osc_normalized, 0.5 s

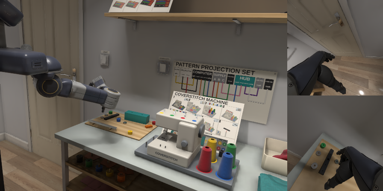R 640 -210 87, 0 0 -100, 97 -26 0, 72, tips 15 -12 123, 15 106 124, 6 44 75, -10 40 65, -21 39 60. L 488 271 251, 0 0 -100, -86 -50 0, 96, tips 15 12 123, 21 -106 124, 4 -106 125, -13 -107 122, -28 -104 102. Base. Camera -645 -904 579, 91 32 -25, 34 -94 6

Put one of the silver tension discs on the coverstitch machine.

[0.098, -0.140, -0.032, -0.278, 0.072, -0.001, 0.08, 0.001, 0.133, -0.039, 0.002, -0.117, -0.023, 0.000, 0.000, 0.000, 0.000, 0.000, 0.000, 0.000, 0.000, 0.000, 0.000, 0.000, 0.000, 0.000, 0.000, 0.000, -1.00, 0.000, 0.000, 0.000, 0.000, 0.000, 0.000, 0.000, 0.000, 0.000, 0.000, 0.000, 0.000, 0.000, 0.000, 0.000, 0.000, 0.000, 0.000]
